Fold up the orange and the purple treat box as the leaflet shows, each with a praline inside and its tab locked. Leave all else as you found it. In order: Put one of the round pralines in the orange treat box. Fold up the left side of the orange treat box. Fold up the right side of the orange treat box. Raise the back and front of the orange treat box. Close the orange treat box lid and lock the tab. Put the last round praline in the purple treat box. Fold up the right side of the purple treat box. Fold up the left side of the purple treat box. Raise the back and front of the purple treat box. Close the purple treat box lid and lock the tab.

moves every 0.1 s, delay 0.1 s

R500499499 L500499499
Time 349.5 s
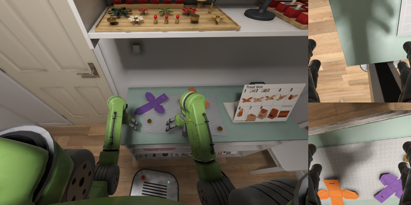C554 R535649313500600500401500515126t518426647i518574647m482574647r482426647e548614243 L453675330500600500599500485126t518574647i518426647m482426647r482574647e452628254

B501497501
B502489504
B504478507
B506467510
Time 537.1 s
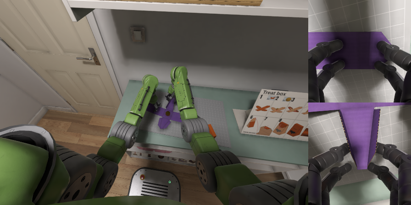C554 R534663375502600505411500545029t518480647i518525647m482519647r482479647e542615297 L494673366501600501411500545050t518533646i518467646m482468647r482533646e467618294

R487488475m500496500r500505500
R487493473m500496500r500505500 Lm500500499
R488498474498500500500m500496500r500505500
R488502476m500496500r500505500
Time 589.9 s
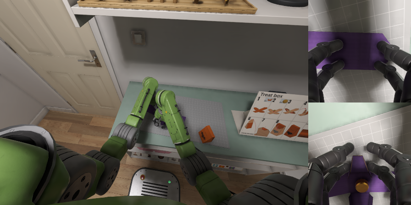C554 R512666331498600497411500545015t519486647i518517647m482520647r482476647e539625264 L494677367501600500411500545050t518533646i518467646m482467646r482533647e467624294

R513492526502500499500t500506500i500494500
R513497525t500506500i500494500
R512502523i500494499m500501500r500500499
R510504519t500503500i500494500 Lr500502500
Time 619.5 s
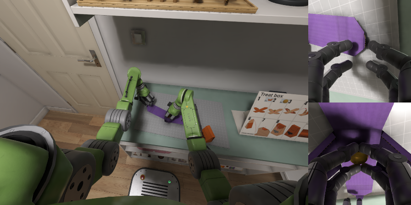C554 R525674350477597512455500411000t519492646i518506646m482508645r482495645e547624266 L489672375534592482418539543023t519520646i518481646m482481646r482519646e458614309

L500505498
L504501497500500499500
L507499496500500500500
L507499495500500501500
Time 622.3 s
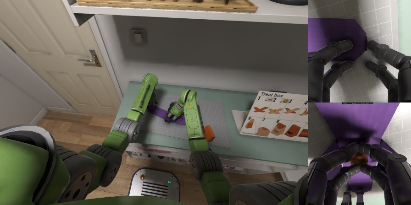C554 R529674349477597512455500411000t519493646i518505646m482507645r482495645e548623265 L492676374496600502412495547019t519518646i518482646m482483646r482517647e468621300

Rm500498499r500502499 L503501497503500506500t500501500i500504500m500505500r500495500
L503501497503500506500i500504500m500504500r500495500
Rr500502499 L503502497502500504500t500502500i500504501m500504501
L502502497t500499499i500499500m500501500r500499499
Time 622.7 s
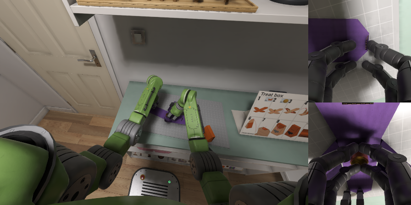C554 R529674348477597512455500411000t519492646i518505646m482507645r482494645e548623265 L493676373488599507412486546015t519518647i518487646m482488646r482511647e471622298

L501502498499500499500t500488496i500512495m500513494r500486494
L500502499498500496500t500479491i500524487m500525486r500474485
L499501499497500495500t500483492i500520489m500520488r500478488
Lt500490496i500512494m500517491r500482491
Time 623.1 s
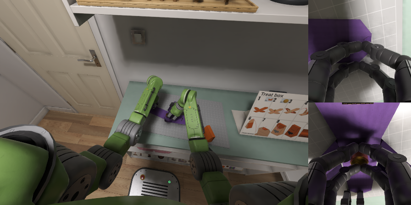C554 R529674348477597512455500411000t519492646i518505646m482507645r482494645e548623264 L493677372491599505412489546000t519508643i518497642m482494644r482505644e471622297

Lt500490496i500513494m500518491r500481491
Lt500502504i500493505m500495503r500505503
Lt500502501i500498502m500502500r500498500
Rm500499499 Lt500503502i500494503m500496502r500505502
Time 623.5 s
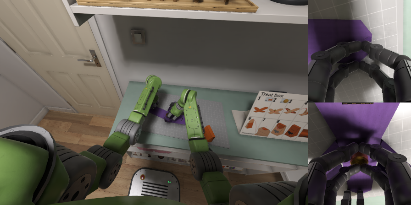C554 R529674348477597512455500411000t519492646i518505646m482507645r482494645e548623264 L493677372492600504412491546000t519508645i518495644m482493645r482506646e470622298

Lt500498499i500503499m500504498r500497498
Lt500491497i500511495m500512495r500488494
Rm500498500 Lt500488495i500516492m500516492r500483491
Lt500502501i500495502m500496502r500504501
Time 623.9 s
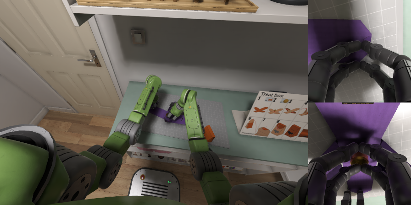C554 R529674348477597512455500411000t519492646i518505646m482508645r482495645e548623264 L493677372492600504412491546000t519508645i518496644m482495645r482506645e470622298

hold
hold
Lt500502501
Lt500501501i500496501m500496501
Li500496502m500496502
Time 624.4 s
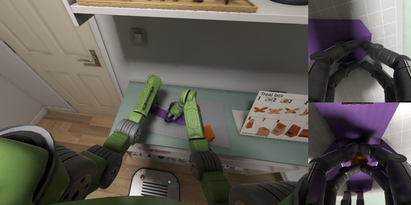C554 R529674348477597512455500411000t519492646i518505646m482507645r482494645e548623265 L493677372492600504412491546002t519510646i518492646m482493646r482510646e470622298

Li500496502m500495502
Rt500503499 Li500496502
hold
Lt499500501i500495502m500495502
hold
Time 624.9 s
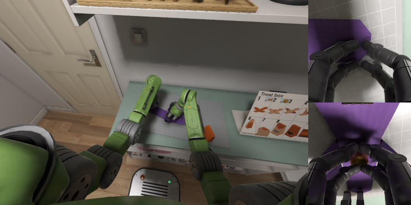C554 R529674348477597512455500411000t519492646i518505646m482507645r482494645e548623265 L493677372492600504412491546003t519510647i518492646m482492646r482510646e470622298

Lm500495502
Li500495502m500495502
Li500495502
Lm500495502
Lt500500499
Lt501500499i500495502
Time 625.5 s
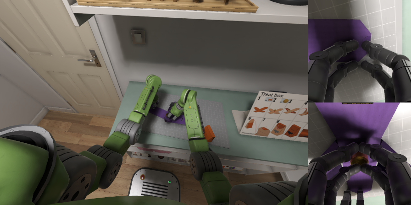C554 R529674348477597512455500411000t519492646i518505646m482507645r482494645e548623265 L493676373492600504412491546003t518510647i518491646m482490646r482510646e470622298

hold
hold
hold
L500501499t500503500i500492502m500492502r500503501
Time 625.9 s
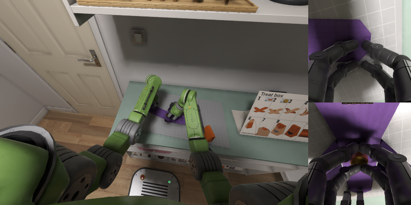C554 R529674349477597512455500411000t519492646i518505646m482507645r482494645e548623265 L493676373492600504412491546004t519510647i518490647m482490647r482510646e470622298

L500500499501500501500t500510500i500485501m500485501r500509501
L499497499502500503500t500514500i500478500m500478500r500513500
L499493499502500504500i500478499m500479499r500511500
L501487501t500505500i500484499m500488499
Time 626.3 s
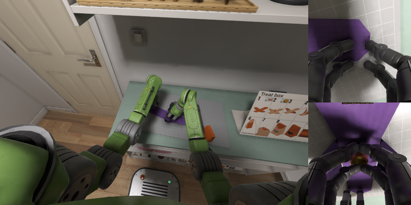C554 R529674348477597512455500411000t519492646i518505646m482507645r482494645e548623264 L493676372490599506412489546023t519519647i518480647m482479647r482517647e471622298

L504483502i500501500m500502500
Rt500502499 L506483502500500499500i500508500m500507500
L508485502499500499500m500508500
L507488503499500498500i500506500
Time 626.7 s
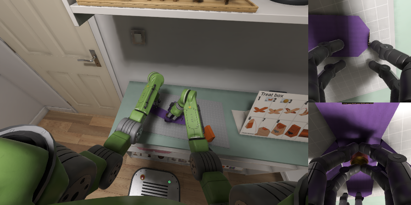C554 R529674348477597512455500411000t519492646i518505646m482507645r482494645e548623264 L494670373489599507412487546038t519524647i518470647m482472647r482524647e472619299

L505493502499500498500
L502497501
hold
hold
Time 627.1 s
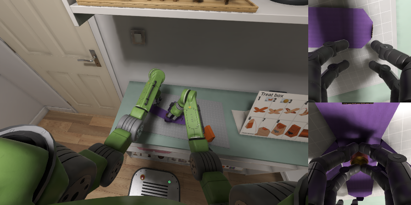C554 R529674348477597512455500411000t519492646i518505646m482507645r482494645e548623264 L497667374491599505412489546032t519524647i518476647m482476647r482524647e473617301

L495498499496500494500
L491497499493500488500
L489497500493500485500
L488498500493500485500
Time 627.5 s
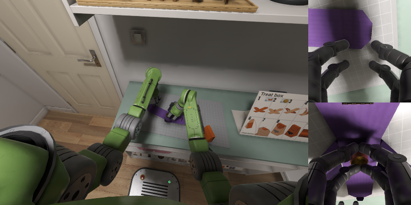C554 R529674348477597512455500411000t519492646i518505646m482507645r482494645e547623264 L495666374499600500412499547032t519524647i518476647m482476647r482524647e470616302

L489498500492500485500
L490501500492500485500
L491508500493500486500
L493513500494500487500
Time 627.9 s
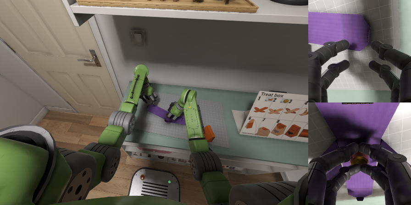C554 R529674348477597512455500411000t519492646i518505646m482507645r482494645e548623264 L491666374521597489414524545032t519524647i518476647m482476647r482524647e463613306

L496516499496500492500
L499515499498500497500
R500501499 L501512499
L501508499
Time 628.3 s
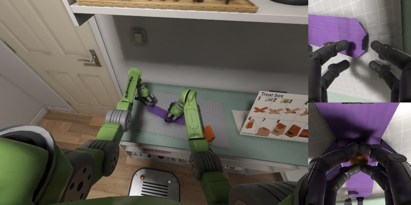C554 R529674348477597512455500411000t519492646i518505646m482507645r482494645e548623264 L490672374533593482418538543032t519524647i518476647m482476647r482524647e459614309

Rm500498499 L504504496
L507500495
L507499495
L506498496
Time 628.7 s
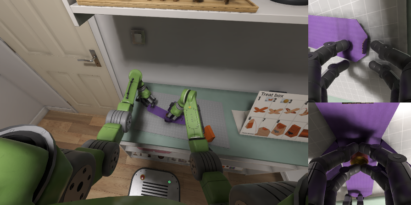C554 R529674348477597512455500411000t519492646i518505646m482507645r482494645e548623264 L492675373533593482418538543032t519524647i518476647m482476647r482524647e460615308

L505497497
L505496496
L507493495
L510489494
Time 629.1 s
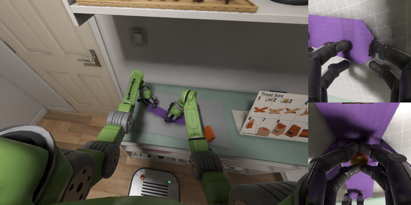C554 R529674348477597512455500411000t519492646i518505646m482508645r482494645e548623264 L494674372533593482418537543032t519524647i518476647m482476647r482524647e461616307

L510479494
L510470494
L512464493e505490499
L516464490
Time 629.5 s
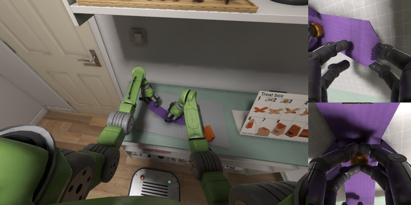C554 R529674348477597512455500411000t519492646i518505646m482508645r482494645e548623264 L498665370533593483418537543032t519524647i518476647m482476647r482524647e462613305

L521465488
L524468487
Ri500496498 L527473486
Rt500503499 L527478485
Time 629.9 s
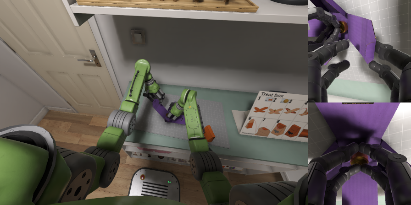C554 R529674348477597512455500411000t519492646i518505646m482508645r482494645e548623264 L506651365533593483418537543032t519524647i518476647m482476647r482524647e466608303

L524484486
Rm500497500 L520489488
L515493491
Rr500503500 L511495494
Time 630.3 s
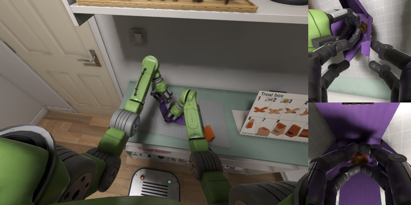C554 R529674348477597512455500411000t519492646i518505646m482508645r482494645e548623264 L517643360533593483418537543032t519524647i518476647m482476647r482524647e470604301

L506497496
Rr500503499
hold
Rt500502499
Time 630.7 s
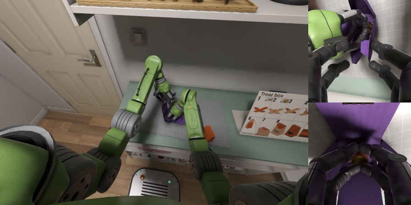C554 R529674348477597512455500411000t519492646i518505646m482507645r482494645e548623264 L520642358533593482418537543032t519524647i518476647m482476647r482524647e471604300

hold
hold
hold
Rm500498499
Rr500502499
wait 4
L498500500
L491502504
L483505508
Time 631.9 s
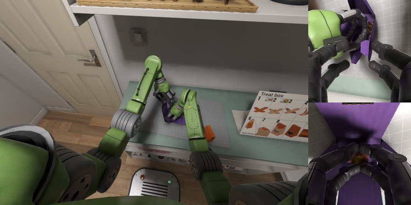C554 R529674348477597512455500411000t519492646i518505646m482507645r482494645e548623264 L519642359533593482418537543032t519524647i518476647m482476647r482524647e471604300

L479507510
L477507511
L478505510
Ri500497498 L479502509
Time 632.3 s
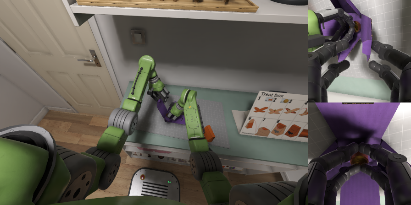C554 R529674348477597512455500411000t519492646i518505646m482507645r482494645e548623264 L510645363533593482418538543032t519524647i518476647m482476647r482524647e468604302

L481495509
L484490508
Ri500497499 L490492504
hold
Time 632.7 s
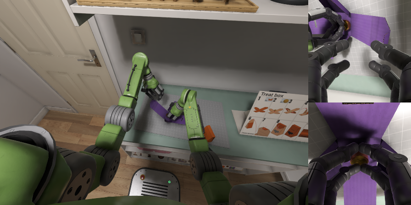C554 R529674348477597512455500411000t519492646i518505646m482507645r482494645e548623264 L503643367533593482418538543032t519524647i518476647m482476647r482524647e465602305

hold
L500499499
L498500497502500501500t500503500i500497500m500497500r500503500
L491503484508499504500t500508500i500492500m500492500r500509500
L484505468514498507500t500513500i500486500m500486500r500514500
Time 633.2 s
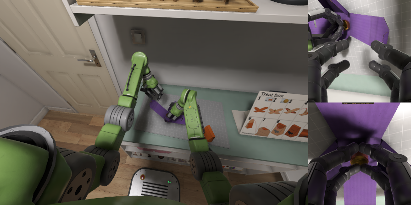C554 R529674348477597512455500411000t519492646i518506646m482507645r482494645e548623264 L502643367533593483418537543033t519524647i518476647m482476647r482524647e464602304

Ri500496499 L479506458518498510500t500516500i500483500m500483500r500517500
L477507453521498511500t500518500i500482500m500482500r500518500
Re500499501 L485509450522497508500t500518500i500481500m500481500r500519500e485535425
L499510448522497503500t500518500i500481500m500481500r500519500
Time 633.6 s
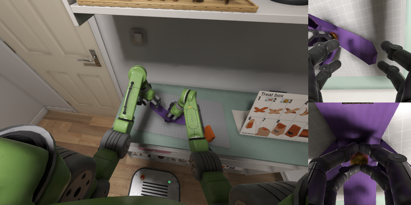C554 R529674348477597512455500411000t519492646i518505646m482507645r482494645e548623265 L494646352521597510413514547067t519542647i518459647m482459647r482541647e460617279

L513510451521499498500t500516500i500481500m500481500r500519500
L525512454519500494500t500518499i500482499m500482499r500518499
L531514461518500492500t500512500i500485499m500485499r500515499
L534517469517500491500
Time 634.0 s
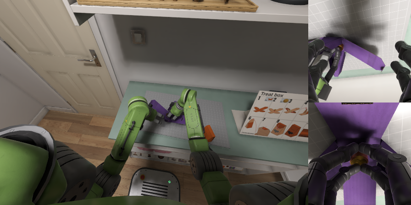C554 R529673349477597512455500411000t519492646i518505646m482507645r482494645e548623265 L498650333521589541411500546113t519564647i518435647m482435647r482565647e450630248

L531516478515501491500t500505500m500496500
L525514485511501493500
L516510491507501496500
hold
